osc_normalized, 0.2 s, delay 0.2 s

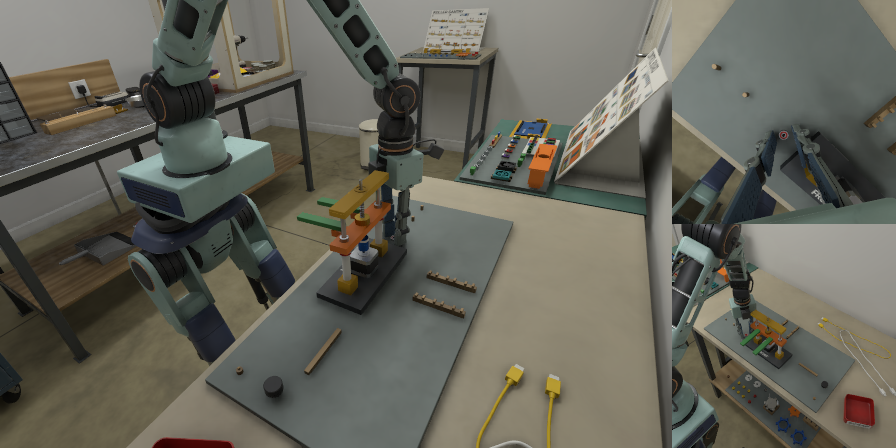R 444 127 32, 0 0 -100, 86 -51 0, 30. Base. Camera 714 -480 475, -48 70 -53, 85 53 -7

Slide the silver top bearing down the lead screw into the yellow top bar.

[0.001, -0.001, 0.003, 0.005, 0.005, 0.000, 0.84, 0.000, 0.000, 0.000]
